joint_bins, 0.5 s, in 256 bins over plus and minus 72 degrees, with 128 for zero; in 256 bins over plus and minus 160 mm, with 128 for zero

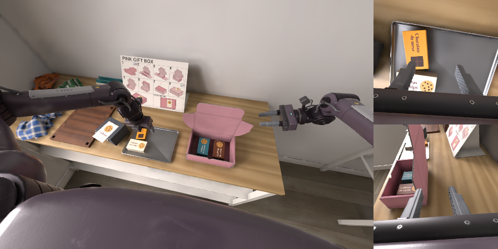R joints 76 45 -96 47 -64 69 8, 574 -251 1047, 0 92 -40, 100 0 0, 45. L joints 87 65 -110 107 -61 -15 134, 458 309 953, 17 1 -99, 7 -100 0, 70. Torso joints 854. Base. Head 12 55. Camera 127 15 1554, 56 12 -82, 21 -98 0

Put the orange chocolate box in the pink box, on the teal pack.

128 128 128 128 128 128 128 105 126 132 129 120 129 130 130 163 128 128 128 128 128 128
